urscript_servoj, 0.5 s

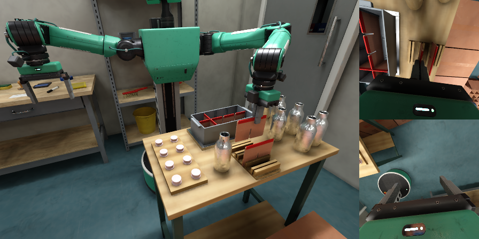R joints 6 105 -1 110 105 -89 19, 440 -536 257, 0 0 -100, 0 -100 0, 110. L joints 98 29 -103 79 -82 82 -39, 688 161 158, 1 0 -100, 100 3 1, 2. Torso joints 585. Base. Camera 1134 -253 466, -85 23 -48, 29 96 -4
servoj([0.0970, 1.8310, -0.0231, 1.9194, 1.8400, -1.5520, 0.3315]) # right
rq_move(0) # right
servoj([1.7169, 0.5049, -1.7979, 1.3860, -1.4245, 1.4364, -0.6785]) # left
rq_move(251) # left
set_torso([0.585])
set_base([0.000, 0.000, 0.0000])

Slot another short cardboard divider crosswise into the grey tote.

servoj([0.0950, 1.8312, -0.0218, 1.9187, 1.8401, -1.5514, 0.3311]) # right
servoj([1.7619, 0.6241, -1.7484, 1.6149, -1.4217, 1.5010, -1.1187]) # left
rq_move(255) # left
set_base([0.000, 0.000, 0.0001])
